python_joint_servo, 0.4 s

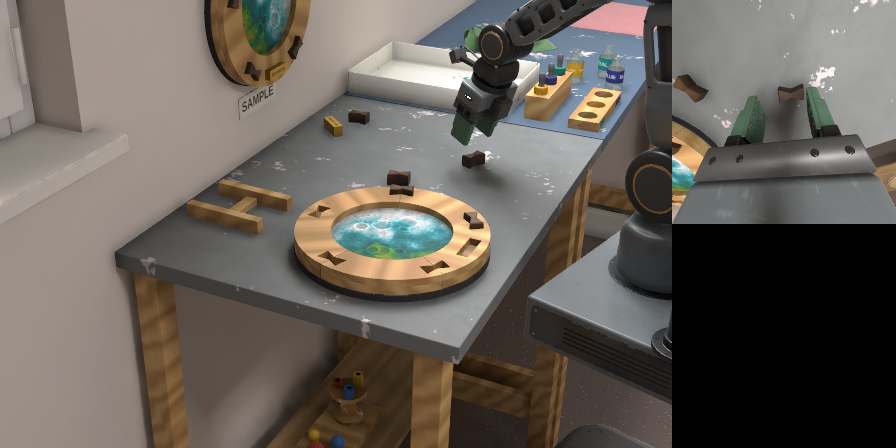R joints 6 4 124 0 33 0, 464 -45 72, 32 -3 -95, -11 -99 0, 52. Torso joints 374. Base. Camera -475 1318 749, 60 -64 -47, -73 -68 -1
arm.servo_j([0.113, 0.069, 2.163, 0.006, 0.583, -0.003])
arm.gripper.move(0.052)
torso.move(0.374)
base.move(0.000, 0.000, 0.000)

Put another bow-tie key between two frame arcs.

arm.servo_j([0.129, 0.119, 2.166, -0.010, 0.520, 0.026])
